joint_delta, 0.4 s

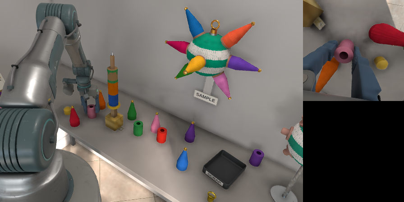R joints -38 68 76 -1 35 3, 542 397 43, 1 0 -100, -58 81 0, 43. Torso joints 312. Base. Camera -108 -385 799, 70 43 -57, 56 -83 7

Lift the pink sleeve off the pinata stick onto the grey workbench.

R500501499501501499510 B500500500
